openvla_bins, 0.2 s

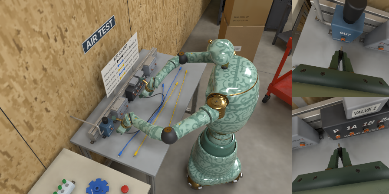R -34 -9 1808, -45 43 78, 42 -67 61, 13. L -181 223 1595, -43 44 79, 42 -68 61, 13. Base. Camera 1358, -6 -69 -72

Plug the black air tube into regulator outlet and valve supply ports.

128 128 128 128 128 128 0 128 128 128 128 128 128 0 128 128 128
